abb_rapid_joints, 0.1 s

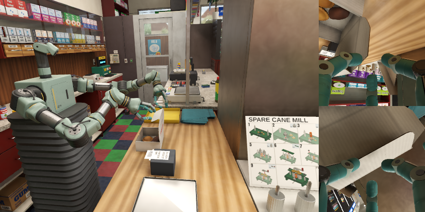R joints 65 20 -56 105 55 -91 47, 657 -10 210, 79 32 -52, 28 56 78, 36, tips 0 -29 148, 21 12 146, -21 12 146. L joints 76 25 -44 56 111 -97 -63, 716 165 201, 34 -58 -74, 47 79 -40, 33, tips 0 25 146, 21 -12 147, -21 -12 147. Torso joints 401. Base. Camera 849 -1036 582, -13 94 -30, 99 13 -4
T_ROB_R: MoveAbsJ [65.0,19.9,-56.3,104.6,55.2,-91.2,47.3], vmax, fine, tool0;
T_ROB_R: g_MoveTo 36.0;
T_ROB_R: Set_thumb [0.0,-28.8,147.8];
T_ROB_R: Set_index [21.3,12.2,146.5];
T_ROB_R: Set_middle [-21.2,12.3,146.4];
T_ROB_L: MoveAbsJ [76.0,25.4,-43.6,55.6,110.5,-96.5,-62.8], vmax, fine, tool0;
T_ROB_L: g_MoveTo 32.9;
T_ROB_L: Set_thumb [0.0,24.5,146.3];
T_ROB_L: Set_index [21.3,-12.2,146.7];
T_ROB_L: Set_middle [-21.0,-12.1,146.5];
Set_torso [400.6];
Set_base [0.0,0.0,0.0];

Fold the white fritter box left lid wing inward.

T_ROB_R: MoveAbsJ [68.7,26.9,-56.0,109.5,68.1,-91.2,37.1], vmax, fine, tool0;
T_ROB_R: g_MoveTo 35.8;
T_ROB_R: Set_thumb [0.0,-27.0,147.0];
T_ROB_R: Set_index [20.8,12.6,146.6];
T_ROB_R: Set_middle [-21.4,12.1,147.1];
T_ROB_L: Set_thumb [0.0,24.0,146.5];
T_ROB_L: Set_index [20.7,-11.8,147.1];
T_ROB_L: Set_middle [-21.0,-12.0,147.0];
